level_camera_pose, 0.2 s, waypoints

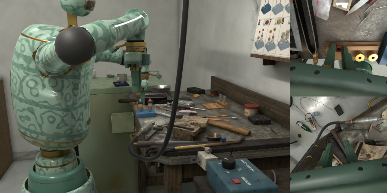R -31 179 934, 0 100 0, 21 0 98, 28. L -20 346 1425, -1 100 1, -9 1 -100, 16. Base. Camera 376, -1 22 98, 100 2 0
R492545484500600500521500598028 L495587606499600501491501400016 B500500500

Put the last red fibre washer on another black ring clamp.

R492545483500600501521499598028 L495581606499600500490500400010 B500500501
